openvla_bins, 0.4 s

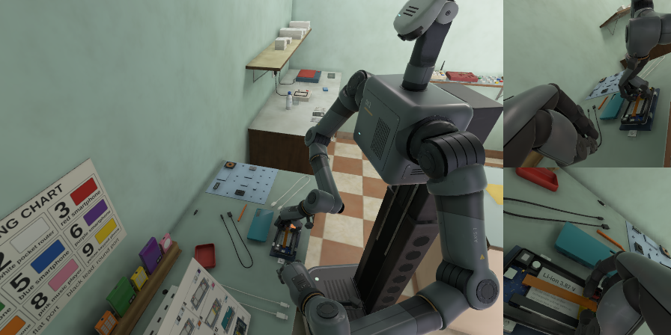R 148 256 1062, 5 81 59, -88 -25 42, 7, tips 17 30 108, 25 62 109, 6 44 75, -13 40 67. L 119 317 749, -7 47 88, 40 82 -40, 0, tips 16 -41 123, 24 -52 125, 6 -51 124, -13 -52 121. Base. Camera 1687, -3 -80 -60

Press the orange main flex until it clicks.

129 128 128 128 128 129 18 128 128 128 128 128 128 128 128 128 128 128 128 128 128 128 128 128 128 0 128 128 128 128 128 128 128 128 128 128 128 128 128 128 128
